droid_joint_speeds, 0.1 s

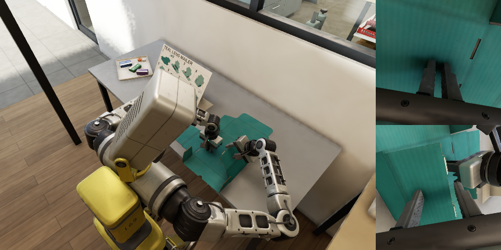R joints 60 44 -62 95 98 -69 42, 471 -100 905, 2 64 -77, 2 77 64, 50. L joints 83 11 -107 74 88 -71 63, 477 27 795, 0 0 -100, 3 100 0, 11. Torso joints 389. Base. Camera -140 -371 1791, 50 45 -74, 67 -74 0

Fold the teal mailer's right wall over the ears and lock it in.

[-0.01, -0.02, 0.00, -0.06, 0.00, 0.00, -0.05, 0.54, 0.00, 0.00, 0.00, 0.00, 0.00, 0.00, 0.00, 0.89, 0.000, 0.000, 0.000, 0.00]
